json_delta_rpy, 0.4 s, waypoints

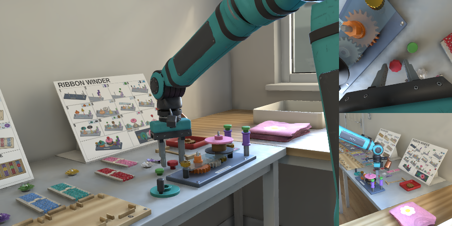R 661 -140 23, 0 0 -100, 46 89 0, 43. Camera -60 538 311, 72 -68 -15, -69 -72 -6

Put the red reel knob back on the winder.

{"arm": {"position": {"x": -0.1, "y": 0.0, "z": 0.8}, "grip": 0.00}}
